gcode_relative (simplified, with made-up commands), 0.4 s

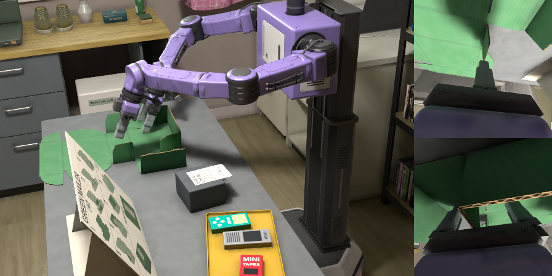R 582 -117 19, 42 -1 -91, 1 100 0, 94. L 692 114 109, 40 0 -91, 0 100 0, 0. Base. Camera 808 1725 923, -21 -86 -47, -96 27 -5

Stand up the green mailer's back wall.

T1 G91 G1 X0.0 Y0.0 Z0.0 A0.0 B0.0 C0.0 S94.0
T2 G91 G1 X11.5 Y-0.1 Z-1.5 A0.0 B-0.5 C0.0 S0.0
